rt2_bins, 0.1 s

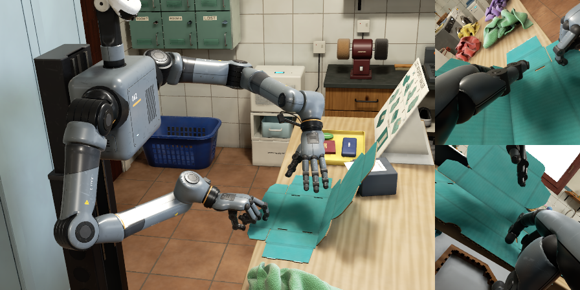R 467 -90 838, 46 5 -89, 89 -5 46, 37, tips 17 10 114, 27 82 115, 6 44 75, -13 40 67. L 609 29 941, 1 0 -100, -21 98 -1, 37, tips 77 -81 88, 32 -128 111, 6 -142 111, -21 -139 103. Base. Camera 748 -1454 1688, -24 89 -39, 97 24 -5

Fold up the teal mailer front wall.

0 128 128 128 128 128 128 158 128 128 128 128 128 128 128 128 128 128 128 128 128 128 128 128 128 128 3 100 149 128 128 128 128 128 134 130 129 136 131 128 128 128
